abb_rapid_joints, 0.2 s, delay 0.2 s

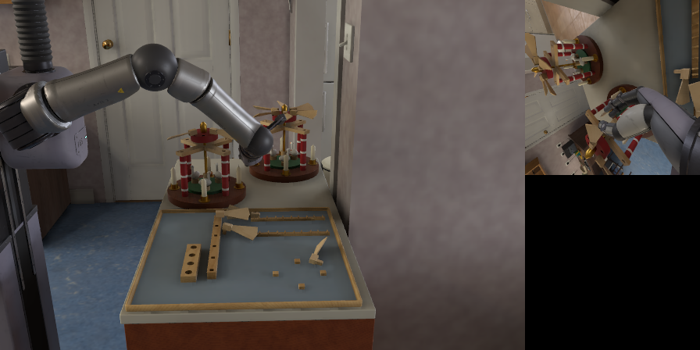R joints 117 3 24 77 52 -57 34, 504 137 185, -36 92 16, 22 25 -94, 15, tips 13 26 104, 20 53 105, 5 54 105, -8 34 55. Torso joints 765. Base. Camera 512 -1209 598, 3 94 -35, 100 -3 -1
MoveAbsJ [116.5,2.5,23.7,77.0,52.5,-57.0,34.2], vmax, fine, tool0;
g_MoveTo 15.4;
Set_thumb [12.8,25.7,103.6];
Set_index [19.9,53.5,105.0];
Set_middle [5.4,53.9,104.5];
Set_ring [-8.4,34.0,55.3];
Set_torso [765.2];
Set_base [0.0,0.0,0.0];

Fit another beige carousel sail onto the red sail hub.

MoveAbsJ [112.5,-7.6,7.1,48.9,31.8,-76.5,47.6], vmax, fine, tool0;
g_MoveTo 13.2;
Set_thumb [12.7,25.9,104.6];
Set_index [19.8,53.1,105.8];
Set_middle [5.5,52.9,105.5];
Set_ring [-8.4,34.0,55.4];
Set_base [0.0,0.1,0.0];
